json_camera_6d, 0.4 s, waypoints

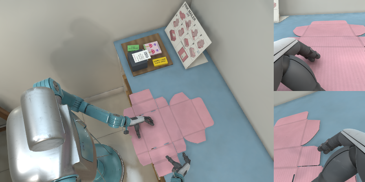R 221 366 1246, -32 -46 83, 94 -2 35, 91, tips 15 -7 124, 21 97 127, 4 102 125. L 55 239 1369, 50 70 51, -71 67 -21, 96, tips 15 13 123, 21 -101 126, 4 -106 125. Base. Camera 1354, -4 -44 -90
{"right": {"position": [0.221, 0.366, 1.246], "rotation": [0.143, -0.886, -0.442, 0.937, -0.022, 0.348], "gripper": 0.091, "thumb": [0.015, -0.007, 0.124], "index": [0.021, 0.097, 0.127], "middle": [0.004, 0.102, 0.125]}, "left": {"position": [0.055, 0.239, 1.369], "rotation": [0.491, 0.257, -0.833, -0.713, 0.667, -0.215], "gripper": 0.096, "thumb": [0.015, 0.013, 0.123], "index": [0.021, -0.101, 0.126], "middle": [0.004, -0.106, 0.125]}, "base": [0.000, 0.000, 0.000]}

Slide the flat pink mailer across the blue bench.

{"right": {"position": [0.235, 0.363, 1.265], "rotation": [0.339, -0.649, -0.681, 0.903, 0.022, 0.428], "gripper": 0.096, "thumb": [0.015, -0.012, 0.123], "index": [0.022, 0.106, 0.125], "middle": [0.004, 0.107, 0.125]}, "left": {"position": [0.054, 0.241, 1.373], "rotation": [0.491, 0.256, -0.833, -0.715, 0.664, -0.217], "gripper": 0.096, "thumb": [0.016, 0.013, 0.123], "index": [0.021, -0.106, 0.124], "middle": [0.004, -0.105, 0.125]}, "base": [0.000, 0.000, 0.000]}
